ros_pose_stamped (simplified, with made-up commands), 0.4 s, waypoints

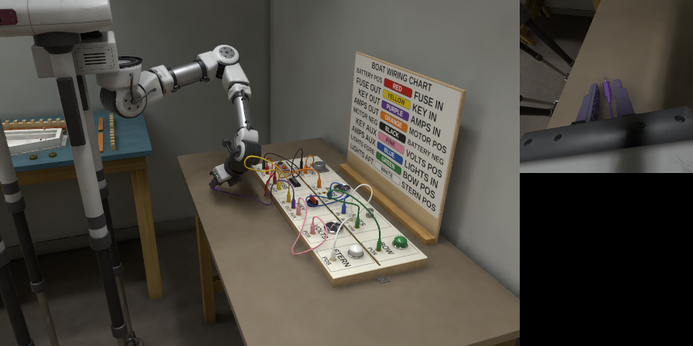R 493 -28 28, -33 64 -69, 89 45 0, 23. Base. Camera 234 -1336 700, 27 86 -43, 95 -30 -1
pose: {position: {x: 0.4931, y: -0.0282, z: 0.0276}, orientation: {x: -0.483, y: -0.783, z: -0.203, w: 0.334}}
gripper: {position: 0.0228}
base: {forward: 0.0000, left: 0.0000, turn_left: 0.000}

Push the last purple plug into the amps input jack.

pose: {position: {x: 0.4926, y: -0.0269, z: 0.0146}, orientation: {x: -0.483, y: -0.784, z: -0.203, w: 0.333}}
base: {forward: 0.0000, left: -0.0001, turn_left: 0.000}
